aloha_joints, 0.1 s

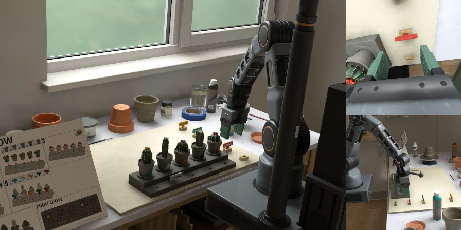R joints 26 21 120 3 36 -29, 417 -166 100, 6 1 -100, 2 -100 -1, 65. Torso joints 434. Base. Camera -789 1238 846, 69 -63 -35, -65 -75 7
[0.453, 0.366, 2.098, 0.058, 0.632, -0.515, 0.69, 0.434, 0.000, 0.000, 0.000]

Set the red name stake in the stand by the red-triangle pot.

[0.463, 0.427, 2.096, 0.061, 0.566, -0.529, 0.69, 0.434, 0.000, 0.000, 0.000]
